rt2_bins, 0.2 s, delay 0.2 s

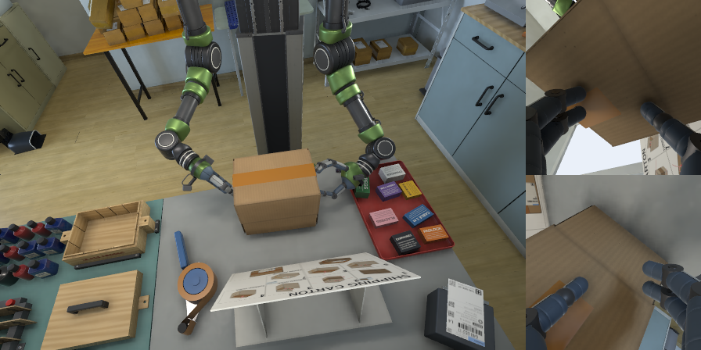R 458 -104 901, 13 62 -77, -63 -55 -55, 56, tips 0 -35 144, 12 38 147, -12 38 146. L 422 189 916, 37 -91 20, 63 9 -77, 56, tips 0 37 145, 12 -36 146, -12 -36 147. Base. Camera 924 138 1611, -59 -15 -79, -11 99 -11

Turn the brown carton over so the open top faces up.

0 127 128 136 128 128 128 128 128 126 129 128 128 128 128 128 128 127 129 136 119 164 127 143 128 128 128 128 128 128 128 128 128 128 128 128
